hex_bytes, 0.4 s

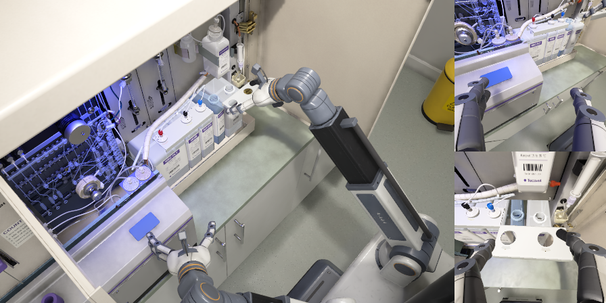R 39 880 777, -52 70 48, 65 -4 76, 107, tips 0 -65 146, 12 50 149, -12 68 146. L -121 913 377, -25 55 80, 96 5 27, 126, tips 0 75 145, 12 -74 147, -12 -74 147. Camera 1208, -1 83 56, 100 1 0

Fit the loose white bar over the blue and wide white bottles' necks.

8388008807CD831849465800800800800800800800800800800800800800800800000800800800800800800800800800
